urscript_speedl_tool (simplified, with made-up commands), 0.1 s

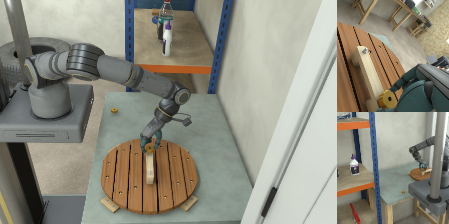R -14 680 736, 1 100 1, -85 1 -53, 19, tips 14 17 104, 12 61 105, 6 37 56. Base. Camera 759, 4 58 81, 100 -7 0

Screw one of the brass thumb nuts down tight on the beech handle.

speedl(in_tool([0.001, 0.000, -0.004, -0.03, -0.03, -2.10]), a=5)
rq_move(193)
set_thumb([0.000, 0.000, 0.000])
set_index([0.000, 0.000, 0.000])
set_middle([0.000, -0.004, 0.018])
set_base([0.000, 0.000, 0.00])
